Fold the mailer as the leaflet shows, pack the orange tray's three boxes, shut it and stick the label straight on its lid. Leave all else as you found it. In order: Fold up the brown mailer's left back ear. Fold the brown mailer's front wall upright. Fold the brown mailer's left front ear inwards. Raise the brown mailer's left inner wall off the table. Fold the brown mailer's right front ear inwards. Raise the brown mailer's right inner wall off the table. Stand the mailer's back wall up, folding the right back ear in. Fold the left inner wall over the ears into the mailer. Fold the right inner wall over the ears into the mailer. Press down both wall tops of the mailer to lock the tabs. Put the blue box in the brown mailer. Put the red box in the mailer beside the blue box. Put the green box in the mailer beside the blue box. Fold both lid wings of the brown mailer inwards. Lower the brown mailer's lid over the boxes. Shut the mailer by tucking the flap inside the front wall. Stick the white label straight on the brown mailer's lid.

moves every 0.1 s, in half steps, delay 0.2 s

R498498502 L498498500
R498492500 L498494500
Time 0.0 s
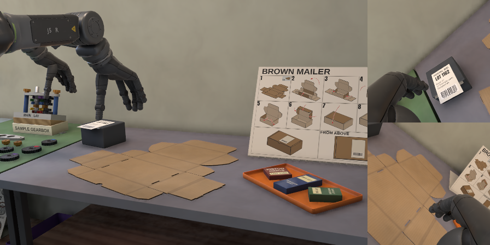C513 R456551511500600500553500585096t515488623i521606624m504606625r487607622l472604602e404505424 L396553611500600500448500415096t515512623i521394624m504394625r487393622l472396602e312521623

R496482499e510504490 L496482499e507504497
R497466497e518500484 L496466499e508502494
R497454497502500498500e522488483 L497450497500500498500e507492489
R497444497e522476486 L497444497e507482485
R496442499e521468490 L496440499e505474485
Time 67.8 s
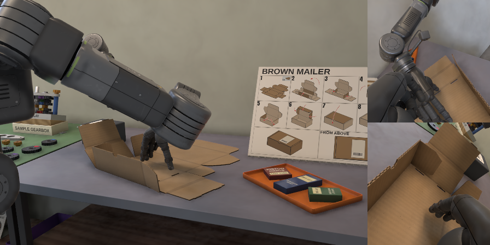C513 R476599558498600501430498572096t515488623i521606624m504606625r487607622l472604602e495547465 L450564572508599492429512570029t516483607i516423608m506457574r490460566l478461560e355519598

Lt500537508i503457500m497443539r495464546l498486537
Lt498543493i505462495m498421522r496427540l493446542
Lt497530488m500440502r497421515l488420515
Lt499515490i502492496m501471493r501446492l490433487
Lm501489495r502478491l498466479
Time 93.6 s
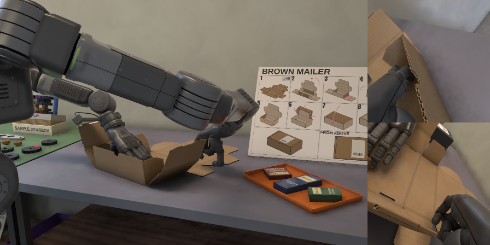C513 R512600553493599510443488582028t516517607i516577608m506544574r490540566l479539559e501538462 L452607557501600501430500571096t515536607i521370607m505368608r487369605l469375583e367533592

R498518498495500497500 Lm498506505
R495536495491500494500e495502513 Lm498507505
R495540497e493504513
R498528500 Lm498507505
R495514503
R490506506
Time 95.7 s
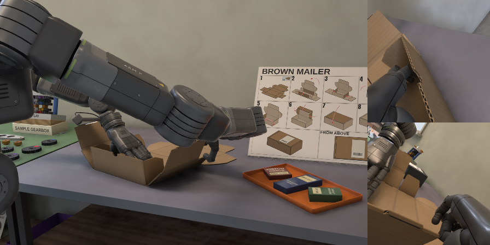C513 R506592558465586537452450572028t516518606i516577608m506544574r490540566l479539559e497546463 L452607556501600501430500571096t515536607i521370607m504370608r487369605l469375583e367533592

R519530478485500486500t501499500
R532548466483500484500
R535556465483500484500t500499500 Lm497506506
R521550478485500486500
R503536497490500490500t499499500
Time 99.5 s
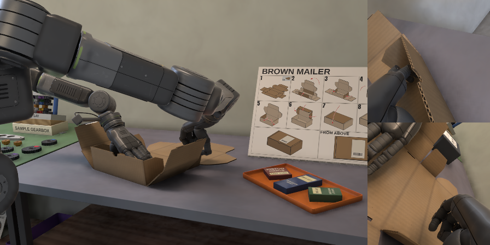C513 R504597567504599516431491572022t516517607i518563608m506544574r490540566l479539559e499536473 L452607556501600501430500571096t515536607i521370607m504369608r487369605l469375583e367533592

R503498497i500495500
Ri500495500
R503498497i501495500
Ri501495500
Rt500503500i500499499r500500499
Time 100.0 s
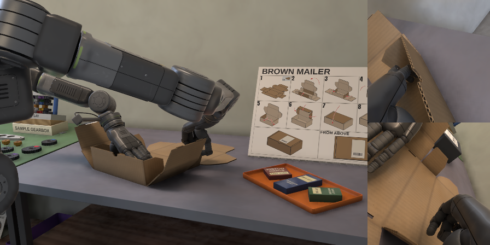C513 R505597567504599516431491572018t516517607i519555608m506544574r490540566l479539559e499536472 L452607556501600501430500571096t515536607i521370607m504369608r487369605l469375583e367533592

Rt500506499i500498497m500500497r500500497l500501498
Rt501508498i501496496l501500497
Rm500500497r500500497l501500497
Rt501507499i501494499m500500497r500500497l501500498
Rm500500497r500500497l500500498
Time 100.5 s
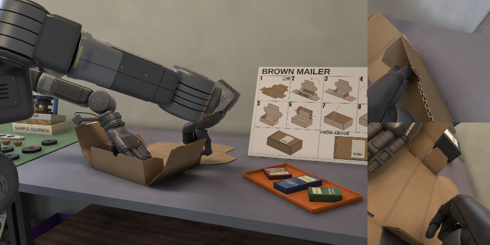C513 R505597566504599516431491572010t516522606i520551605m506544572r490540564l479539558e499536472 L452607556501600501430500571096t515536607i521370607m504369608r487369605l469375583e367533592

Rt501506499i501494499m500500497r500500497l500500498
Rt501507499i501495498m500500497r500500497l500500498
Rm500500497r500500497l500501498
R492496500498498500500m500500497r499501498l500501498 Lm497507506
R483490504498496500500i501494495m500500497
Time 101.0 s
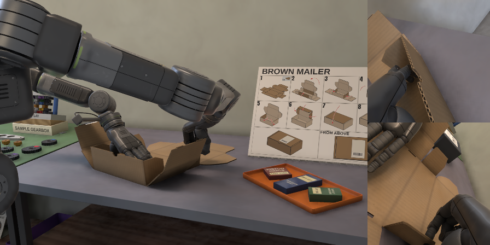C513 R505597566504599516431491572000t517530606i520545605m506544567r491540560l479539554e499536472 L452607556501600501430500571096t515536607i521370607m504369608r487369605l469375583e367533592

R477486503t501503497i502493494r500501499l500501499
R479484493m500501498r500501499l500501499
R485484486e513490478 Lm497507505
R483484484502500500500e514490476
R483486484504500499500i502492494r500501499l500501499
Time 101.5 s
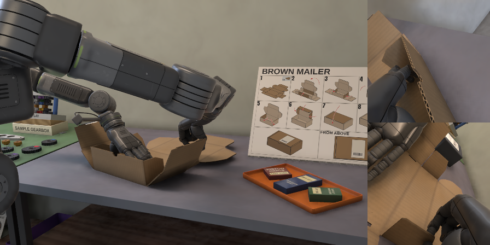C513 R502594567504599515430492571000t517532606i520547607m507544563r490541557l478541552e500535471 L452607557501600501430500571096t515536607i521370607m504369608r487369605l469375583e366533592

R482488481505498497500
R482490481505500495500
R480492481506500493500r499502500
R480496481508500494500
R478498479508498494500
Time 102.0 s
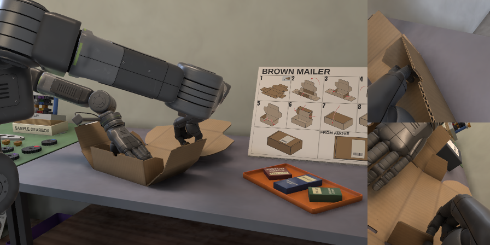C513 R499592563507598518429492570000t517532606i520547607m507545563r490542556l478542551e502534465 L452607556501600501430500571096t515536607i521370607m504370608r487369605l469375583e366533592

R478502479506500493500
R478504479506500493500
R480506479506500493500
R480508479507498495500
R480510479507500495500
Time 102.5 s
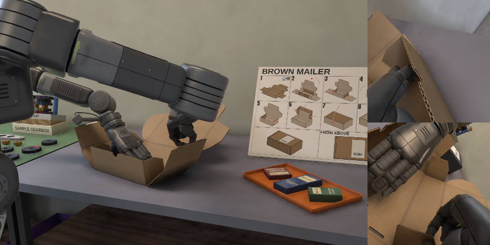C513 R495590560513596524429492570000t517532606i520547607m507545563r489543556l478542551e504534457 L452607556501600501430500571096t515536607i521370607m504370608r487369605l469375583e367533592

R480510479505500495500t500502498
R480510481506500493500
R482512481506498493500
R485512484
R492510490502500498500 Lm496506505
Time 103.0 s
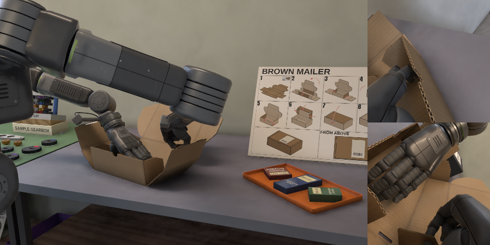C513 R491591556519593530429492570000t517532606i520547607m507545562r489543556l478542551e505534450 L452607556501600501430500571096t515536607i521370607m504370608r487369605l469375583e367533592

Lm497506504
R498508498500500500500e502496500
Lm497506504
hold
hold
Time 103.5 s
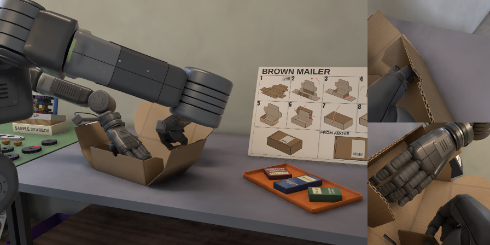C513 R490591554520592532429492569000t517532606i520547607m507545562r489543556l478542551e506534449 L452607556501600501430500571096t515536607i521370607m504370608r487369605l469375583e367533592

R496510491498500502500t501504498i503489491m500500501l500499501
R493512484t502510495i504485486r500499500
R490516481t502513493i505483483
R486518482l501500500
R489516487
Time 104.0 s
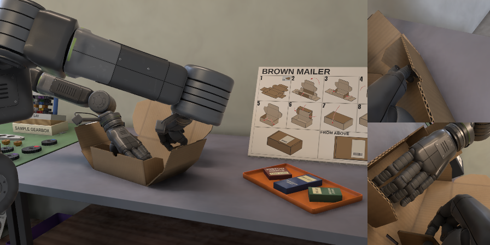C513 R490592553520593532429492569000t516533606i520548607m507545563r490543556l478541551e506533448 L452607556501600501430500571096t515536607i521370607m504369607r487369605l469375583e367533592

Rm500500499r500501499 Lm498507506
R498510498
hold
hold
R493512494 Lt500495505i500508506m500508506r500507505l502505506
R490514490497500503500 L498514502t500488509i500513510m500512510r500512510l503509510
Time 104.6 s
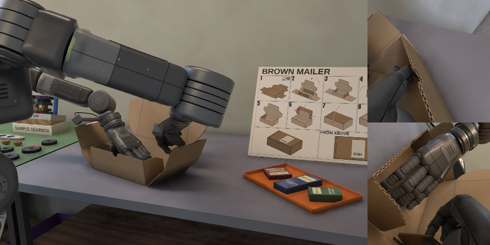C513 R488593551520593532429492570000t517534606i520548607m507545562r490543556l478541551e506534446 L452607556501600501430500571096t515536607i521370607m504369608r487369605l469375583e367533592

R490514490 L496502501t500488509i500514510m500513510r500512510l503510511
R495510495497500503500 L493490505i500515510m499514510r500512509l501511510
L487470511t500492505i500516510m500516510r500514508l500512509
L482448516t500495503i500516509m500516509r500515506l500510507
L481426518t500496502i500516506m500514507r500514503l500511506e485450519
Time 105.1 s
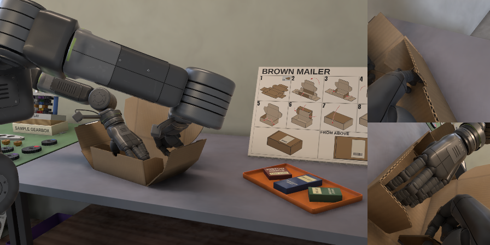C513 R487594550519593531429491570000t517534607i520548607m507545562r490543556l478541551e506534445 L452604557498600502430497571096t515523617i521385620m504380618r487387619l472391599e366531593

L480418518t500496503i500514503m500513504r500511501l501508505e479448520
L479422520500500500500t500494504i500509501m500512502r500512500e474456517
L481432522498500498500t500492504i500510500m500511501r500512500l500502501e468468513
L484448527497500493500t500490504i500510500m500512500r500512500l500502501
L486464534498500489500t500487503i500510500m500511500r500512500l500506503
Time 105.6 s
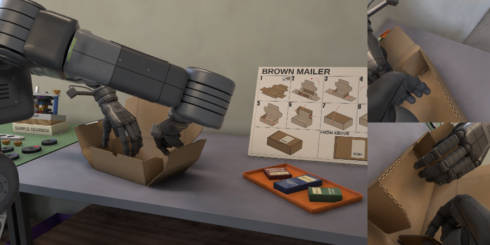C513 R487594550519593531429492570000t517534607i520548607m507545562r490543556l478541551e506534445 L447588561497600504430496571096t515516621i521405626m504400625r487406622l472402606e362522597

L488478536497502487500t500489501i500510499m500511499r500505500l500504502
L487486540497502485500t500490500i500504500m500511500r500504500l500507502
L489492541498502483500t500490500i500504500m500505500l500509501
L489492541498500483500t500489500m500504500
L489492541496500483500t500489500l500505500
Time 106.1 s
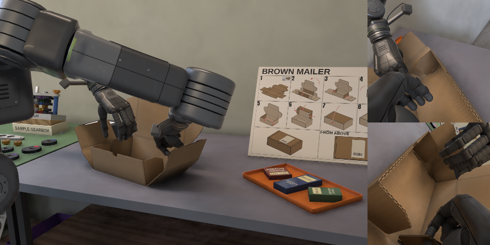C513 R487594550519593531429492570000t517534607i520548607m507545562r490543556l478541551e506534445 L445581569508600502430504572065t515499625i521419625m504418625r487419622l472411609e352520598

L489492541496502483500t500495500i500504500m500503500l500503500
L489492541498502483500t501482498i500511498m500506499
L489492541498502483500t500498500i500499500m500499500
L489494539498500483500t500501500m500498500
Rt501511493i505482481 L492494537498500483500
